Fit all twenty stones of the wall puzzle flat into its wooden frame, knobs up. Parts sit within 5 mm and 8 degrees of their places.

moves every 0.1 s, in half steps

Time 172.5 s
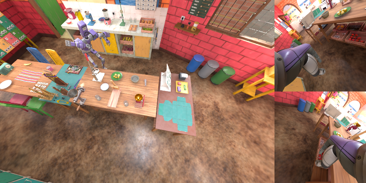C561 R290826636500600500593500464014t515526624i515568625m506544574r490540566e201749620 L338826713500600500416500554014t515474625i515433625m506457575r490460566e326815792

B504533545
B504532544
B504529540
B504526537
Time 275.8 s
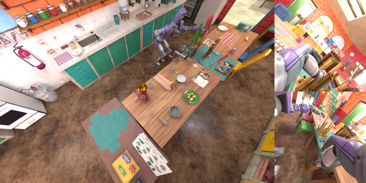C562 R668775685500600500599500511014t515526624i515568625m506544574r490540566e574751677 L824792734456503410411510544039t515480624i522426625m504426625r488425622e763818820

L425498575501502499500
L412498566506504497500
L409500552515508493500
L409502532527512487500
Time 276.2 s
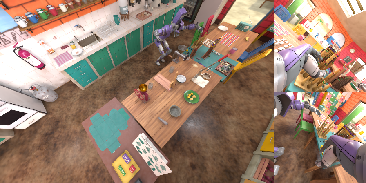C562 R668775685500600500599500511014t515526624i515568625m506544574r490540566e574751677 L808792745455509411412510546039t515480624i522426625m504426625r488425622e750822835

L414504512536516482500
L424506496542520476500
L435508485542520474500
L440508476543520472500
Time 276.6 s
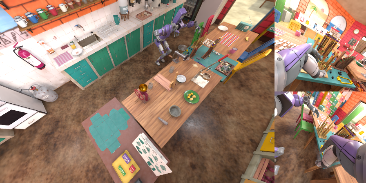C562 R668775685500600500599500511014t515526624i515568625m506544574r490540566e574751677 L792795746449540424419508559039t515480624i521426625m504426625r488425622e748815841

L444508472543520469500
L447508469540522467500
L450510466539522465500
L451510464537520464500
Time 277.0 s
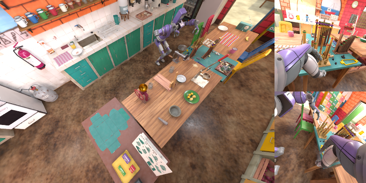C562 R668775685500600500599500511014t515526624i515568625m506544574r490540566e574751677 L779798739454575453433505574039t515480624i521426625m504426625r488425622e756802840

L451510464535520464500
L451512464533520462500
L451512464532522461500
L451512464532522458500
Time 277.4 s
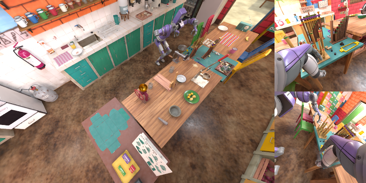C562 R668775685500600500599500511014t515526624i515568625m506544574r490540566e574751678 L770802733473594480446502584039t515480624i521426625m504426625r488425622e764786834

L454512467527520460500
L457512470523518464500
L464510477518516470500
L473506482512512478500
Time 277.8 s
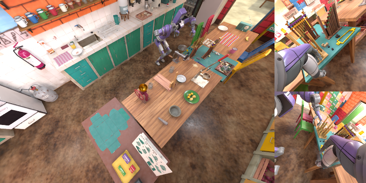C562 R668775685500600500599500511014t515526624i515568625m506544574r490540566e574751678 L762804727496600499457500590039t515480624i521426625m504426625r488425622e769769824

L484504490507508487500
L493502496
Le503506497
hold
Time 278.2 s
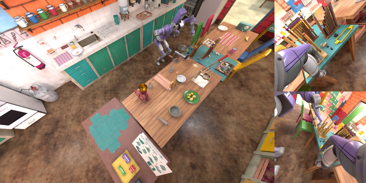C562 R668775685500600500599500511014t515526624i515568625m506544574r490540566e574751677 L761804726500600501459499591039t515480624i521426625m504426625r488425622e770766821

hold
hold
Lt500502500i500498500m500501500
Lt499508502i498490502m500510495r500505498
Lt499519501i496480501m501522480r500520487
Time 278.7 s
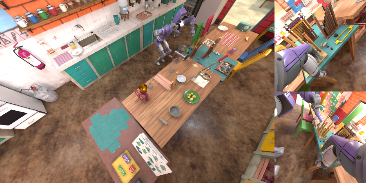C562 R668775685500600500599500511014t515526624i515568625m506544574r490540566e574751677 L761804726500600501459499591044t515485625i521420627m504431623r488428620e770767821

Lt500526500i495473499m502529461r502535464
Lt501524498i496479497m502520456r502529455
Li497488497m501508471r502515462
Lt500507498
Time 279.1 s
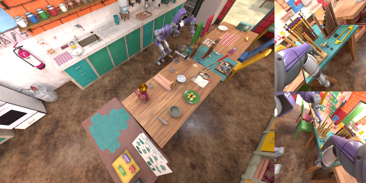C562 R668775685500600500599500511014t515526624i515568625m506544574r490540566e574751677 L761804727500600501459499591068t515510624i516396624m506456579r490461576e770767821

Li499498499m500500496r500499490
hold
B502502503
B507507514
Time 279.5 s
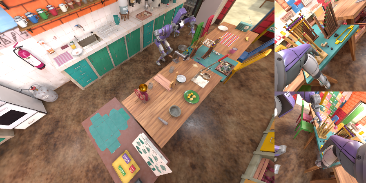C562 R669775685500600500599500512014t515526624i515568625m506544574r490540566e575751677 L762804727500600500459500591071t515513623i515397625m506456575r490460567e771767822

B515515528
L506502500500500500500 B523524542
B528530552
B531533558
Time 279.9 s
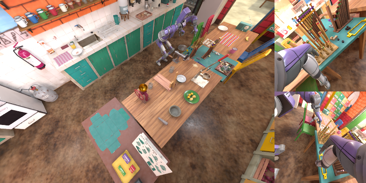C562 R691775687500600500597500523014t515526624i515568625m506544574r490540566e599751669 L779804739500600501449500586071t515513623i515397625m506456575r490460567e777767834

B532534561
B531533558
B527529552
B522524543
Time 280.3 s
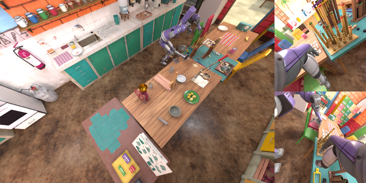C562 R728775696500600500591500540014t515526624i515568625m506544574r490540566e637751661 L805805763500600500434500575071t515513623i515397625m506456575r490460567e785767854

B516517531
B508508515
hold
L494498497
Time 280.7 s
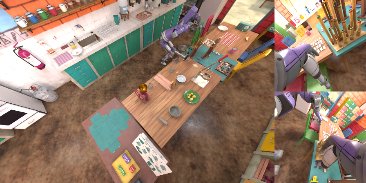C562 R736775699500600500590500544014t515526624i515568625m506544574r490540566e650751660 L810804769500600500431500572071t515513623i515397625m506456575r490460567e786767861

hold
hold
hold
hold
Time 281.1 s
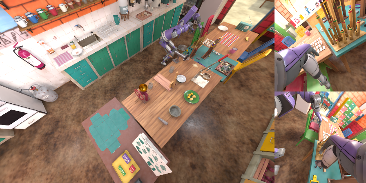C562 R735775699500600500590500544014t515526624i515568625m506544574r490540566e650751660 L809804769500600500431500572071t515513623i515397625m506456575r490460567e786766861

R510518487500508500500 Lt500499500i500501500
R526540473500520500500 Lt500493502i500507501
R540564455500532500500 Lt500488501i500512500
R551582444500540500500 Lt500484501
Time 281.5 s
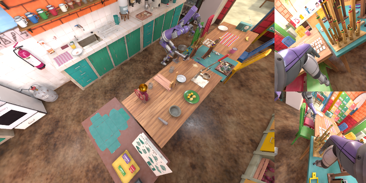C562 R740782693500600500595500532014t515526624i515568625m506544574r490540566e651753659 L809804769500600500431500572061t515507624i515406627m506456575r490460567e786766861

R558592436500546500500
R561596434499548499500 Lt500489500i500505499
R562594435499546499500 Lt500488500i500511500
R566594433499546499500 Lt500488500i500514500
